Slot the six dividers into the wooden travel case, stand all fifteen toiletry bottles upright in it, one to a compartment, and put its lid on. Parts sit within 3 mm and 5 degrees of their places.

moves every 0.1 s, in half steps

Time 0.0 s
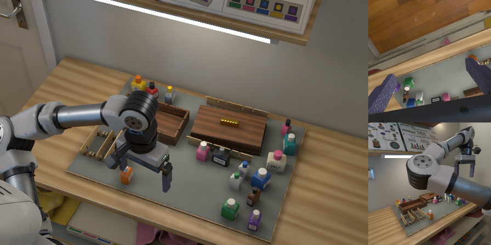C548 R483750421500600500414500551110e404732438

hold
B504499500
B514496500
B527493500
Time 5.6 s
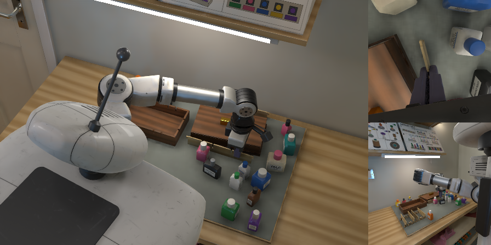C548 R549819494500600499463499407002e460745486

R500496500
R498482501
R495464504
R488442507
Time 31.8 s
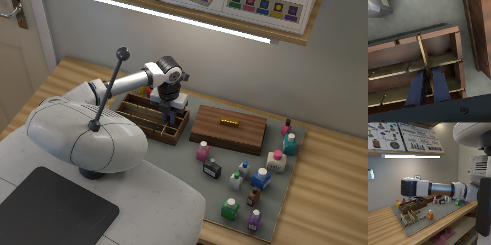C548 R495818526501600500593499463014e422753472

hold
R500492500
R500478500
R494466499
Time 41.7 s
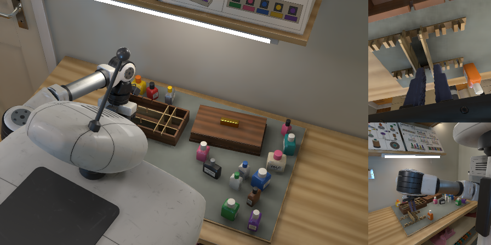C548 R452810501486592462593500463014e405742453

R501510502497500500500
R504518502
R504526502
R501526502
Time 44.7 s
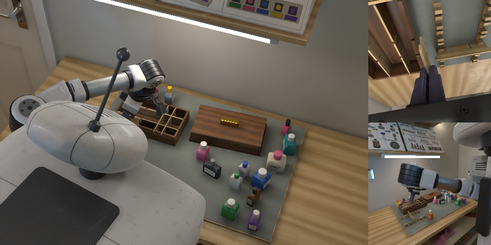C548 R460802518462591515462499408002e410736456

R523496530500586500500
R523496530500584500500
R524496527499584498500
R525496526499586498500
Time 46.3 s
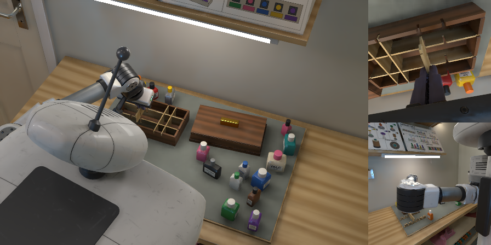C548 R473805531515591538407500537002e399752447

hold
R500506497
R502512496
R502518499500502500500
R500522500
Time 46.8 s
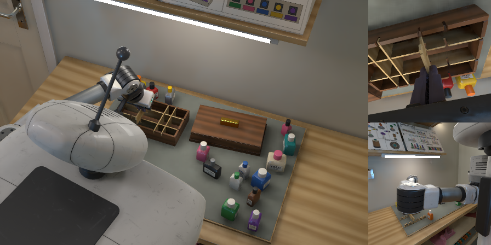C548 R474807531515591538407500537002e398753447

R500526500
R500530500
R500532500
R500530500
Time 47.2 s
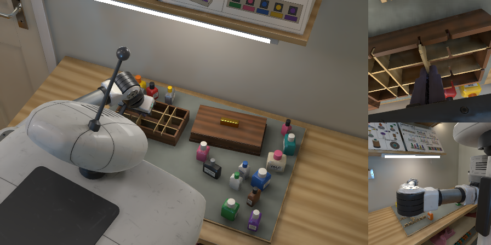C548 R474814531515591538407500537002e398756447

R499522498
R500512500
R500506500
hold
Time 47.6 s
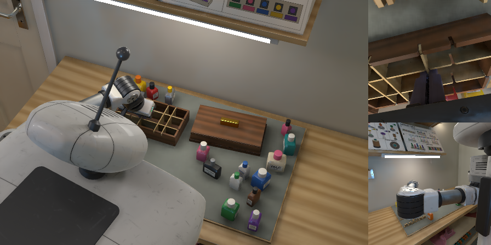C548 R474816531515591538407500537002e398757447

hold
R500504500500500500515
R500504500500500500512
hold
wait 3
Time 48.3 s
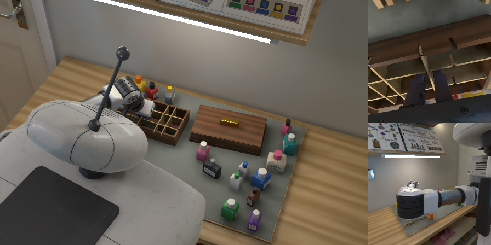C548 R474817531515591538407500537014e398757447

R500490500
R500476500
R496464498500494500500
R495460497500484500500
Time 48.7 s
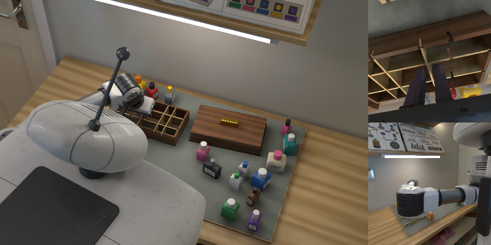C548 R473812531515591539407500536014e398755447

R488470494500468500500
R479484489500446500500
R472494484500430500500
R468496482500422500500e511480511
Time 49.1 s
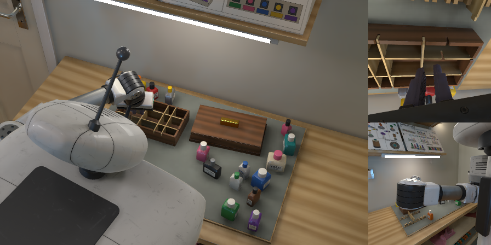C548 R469808528500591541400500499014e399748447

R468498479500418500500
R470500478500416500500
R469500476500414500500
R469500476500414500500
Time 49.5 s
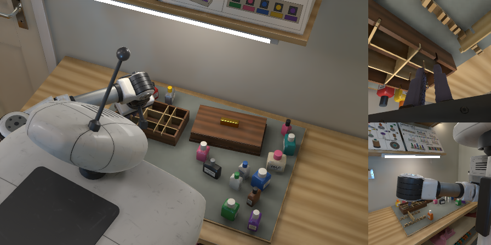C548 R462808524476591533419500441014e403745452

R470500475500416500500
R472500474500416500500
R472500471500416500500
R472500471500416500500e517480512
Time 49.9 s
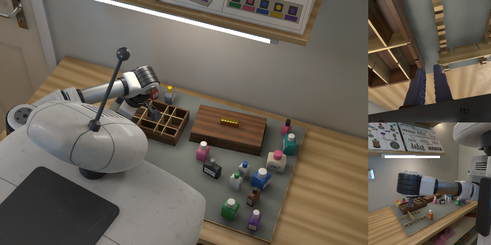C548 R456808518461591512471500404014e407743456

R475500471500418500500e516474508
R476500473500416500500
R478500472499416498500
R479500473499418498500e498492494
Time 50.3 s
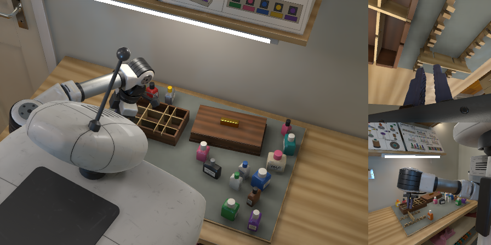C548 R451808512462591486533499406014e409740457

R480500475500418500500e497476487
R483500475500418500500e493482485
R484502477500426500500
R486506483500438500500
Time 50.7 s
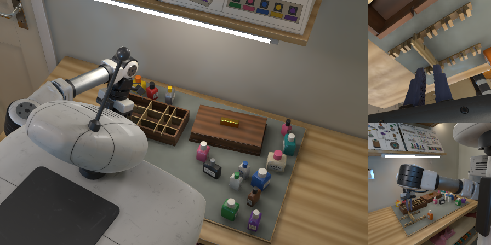C548 R447808506476591467580499440014e408737454

R490510487500454500500
R494512492500470500500
R496510495500484500500
R499506498
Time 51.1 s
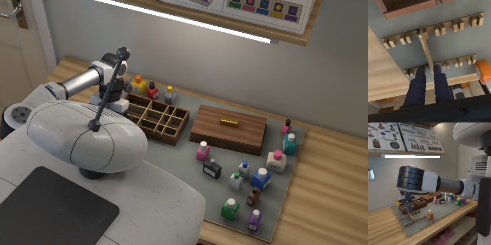C548 R445810504485591462593499463014e405739452

hold
hold
hold
R502508499
R504518499
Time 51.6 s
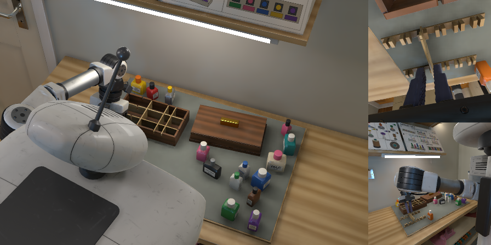C548 R445811504485591462593499463014e405739452

R503524500500498500500
R501526502
R500520500
R500512500
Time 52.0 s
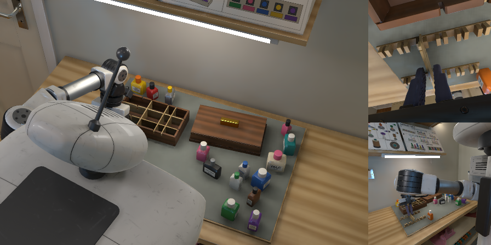C548 R446816504486591462593499464014e405742453

R500506500
hold
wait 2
R500500500500500500486
hold
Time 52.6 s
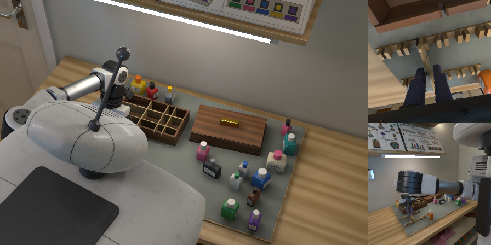C548 R446817504486591462593499464014e405742453

hold
hold
hold
hold
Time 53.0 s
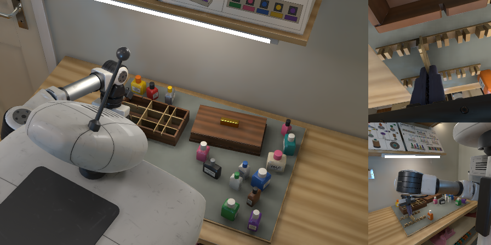C548 R446817504486591462593499464002e405742453

R500490500
R500474500500502500500
R501462502500508500500
R502462506500518500500
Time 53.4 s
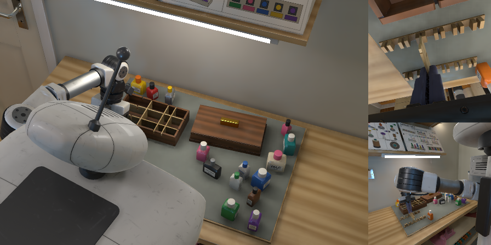C548 R446811504484591462591499460002e406740453

R504468512500538500500
R506478521500560500500
R508486527500576500500
R511488530500584503500
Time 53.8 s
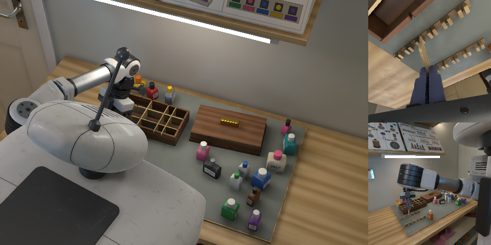C548 R447807509469591474563499422002e409737455

R513488530501586502500
R513488530500584500500
R513488533500584500500
R516488533500586500500
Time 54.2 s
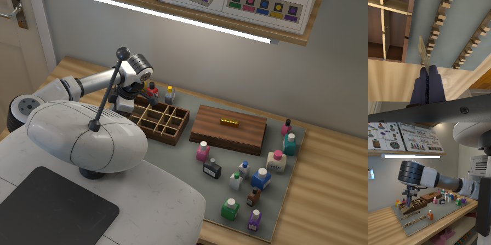C548 R450804516459591498503500400002e410734456

R517488532500586500500
R519490531500586500500
R519490531500586500500
R519494531500586500500
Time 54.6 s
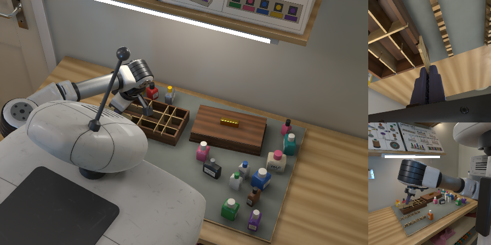C548 R454802522465591521449500414002e407733451

R523494530500586500500
R525496529500586500500
R524496527500584500500e470532475
R523496526500586500500
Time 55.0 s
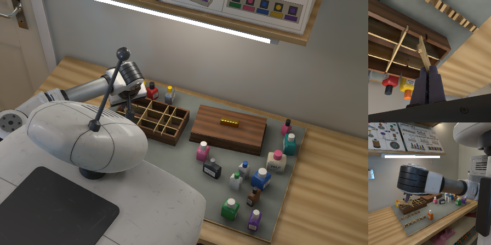C548 R460801529488591539405500470002e401737446

R524496524500584500500
R524496521500580500500
R520500520500568500500
R514508515500554500500
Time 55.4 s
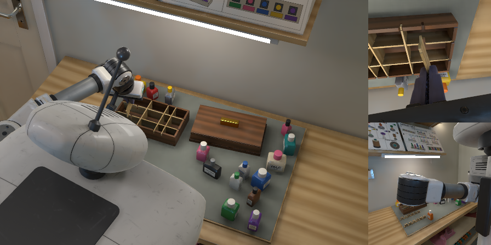C548 R464800534510591540403500524002e398745443

R511516507500536500500
R505518503500518500500
R503518500
R500514500500502500500
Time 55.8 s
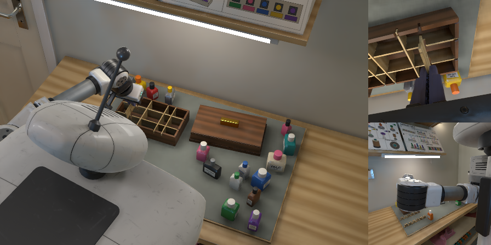C548 R465804534515591538407500536002e397749444

R500510500
hold
hold
hold
R500506500
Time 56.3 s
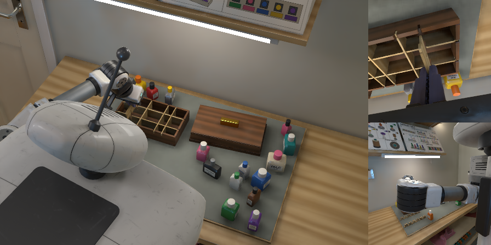C548 R465805534515591538407500537002e397750444

R501512502
R501518502
R500522500
R499526498
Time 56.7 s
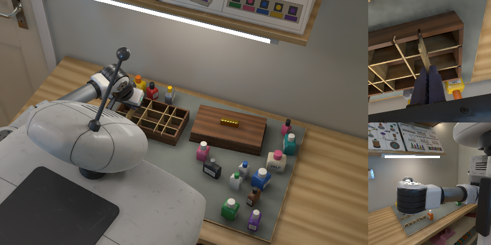C548 R466809535515591538407500537002e397751444

R500530500
R500532500
R500530500
R500520500
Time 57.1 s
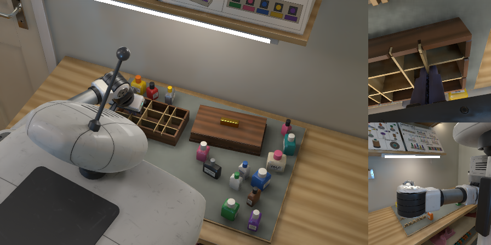C548 R466815535515591538407500537002e397754445

R500512500
R500506500
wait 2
R500504500498500501534
hold
